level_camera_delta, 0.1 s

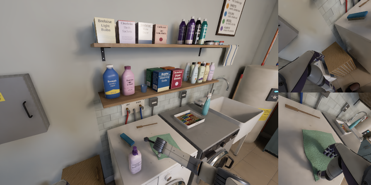R 166 725 556, 2 100 3, 49 -3 87, 60, tips 15 9 124, 21 84 125, 4 85 125, -13 85 122, -27 87 109. L -318 607 231, 1 100 0, 43 0 -90, 96, tips 15 12 123, 21 -106 124, 4 -106 125, -13 -107 122, -28 -104 102. Base. Head -27 23. Camera 1597, 0 39 92, 100 0 0

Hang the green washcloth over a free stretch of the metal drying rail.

R500503500500500500499t500501500i500499500m500500500r500500500 L500500500 E501500
